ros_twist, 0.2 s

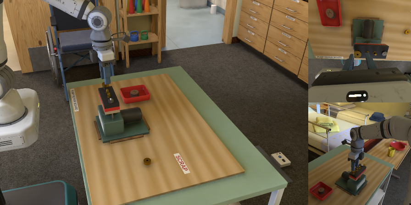R 463 -147 209, 0 0 -100, 17 -99 0, 36. Base. Camera 367 -1162 746, 23 81 -54, 96 -27 0

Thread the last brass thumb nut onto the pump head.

twist: {linear: {x: 0.054, y: -0.164, z: 0.023}, angular: {x: 0.00, y: 0.00, z: 1.86}}
gripper: {position: 0.036}
cmd_vel: {linear: {x: 0.000, y: 0.000}, angular: {z: 0.00}}
